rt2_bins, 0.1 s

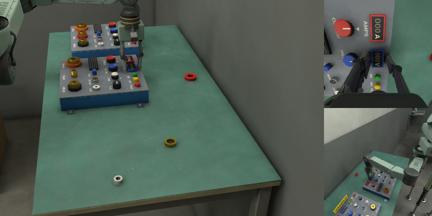R 694 154 72, 0 0 -100, 95 -31 0, 41. Base. Camera 148 -992 664, 43 74 -52, 87 -50 1

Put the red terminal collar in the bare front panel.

0 128 128 131 128 128 128 168 128 128 128
